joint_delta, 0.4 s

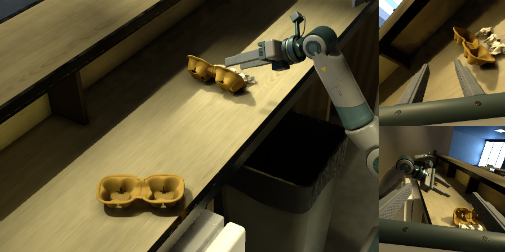R joints 12 13 -6 139 -107 71 -25, 474 -16 288, 35 93 -7, 94 -35 4, 128. L joints 11 7 -1 133 2 -81 152, 637 265 160, 89 2 -46, -24 -83 -50, 55. Torso joints 806. Camera -46 1496 992, 46 -66 -60, -84 -54 -5

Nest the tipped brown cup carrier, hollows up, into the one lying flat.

R500500499500500500500500 L527340389374193545499492
